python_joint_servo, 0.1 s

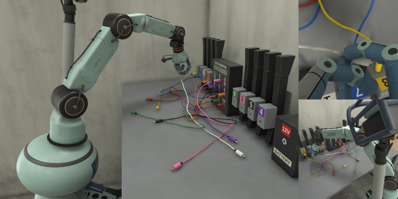R joints -32 26 70 1 56 -25, 533 353 120, 20 26 -94, 55 77 33, 14, tips 0 28 102, 8 -2 134, -8 -2 134. Torso joints 140. Base. Camera 202 -946 447, 9 94 -33, 99 -12 -6
arm.servo_j([-0.554, 0.451, 1.226, 0.025, 0.980, -0.433])
arm.gripper.move(0.014)
arm.move_thumb(0.000, 0.028, 0.102)
arm.move_index(0.008, -0.002, 0.134)
arm.move_middle(-0.008, -0.002, 0.134)
torso.move(0.140)
base.move(0.000, 0.000, 0.000)

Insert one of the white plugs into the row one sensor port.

arm.servo_j([-0.563, 0.458, 1.236, -0.017, 0.954, -0.319])
arm.gripper.move(0.015)
arm.move_index(-0.009, -0.003, 0.123)
arm.move_middle(0.009, -0.003, 0.123)
